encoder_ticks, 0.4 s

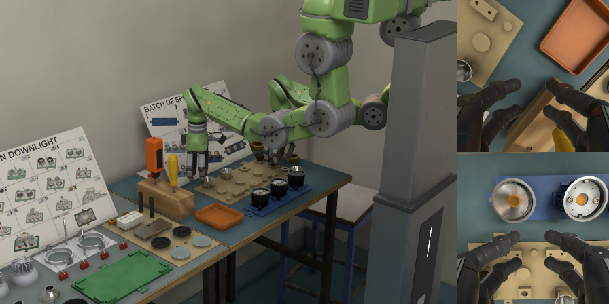R joints -22 -26 59 72 132 132 64, 406 -67 101, 0 0 -100, 0 100 0, 28, tips 19 -22 147, 18 22 147, -18 22 146, -18 -22 147. L joints 2 -11 62 49 44 -126 -13, 510 215 115, 0 0 -100, -57 82 0, 27, tips 19 22 147, 18 -22 146, -18 -22 147, -18 21 147. Torso joints 800. Base. Camera -807 1560 995, 61 -69 -39, -75 -66 0
1799,1750,2717,2862,3548,3547,2773,28,19,-22,147,18,22,147,-18,22,146,-18,-22,147,2075,1928,2759,2602,2550,619,1895,27,19,22,147,18,-22,146,-18,-22,147,-18,21,147,800,0,0,2048

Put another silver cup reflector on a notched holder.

1797,2091,2536,2635,3621,3430,2848,28,19,-22,147,18,22,147,-18,23,147,-18,-22,147,2075,1925,2761,2604,2552,618,1895,28,19,22,147,18,-22,146,-18,-22,147,-18,22,147,800,0,0,2048
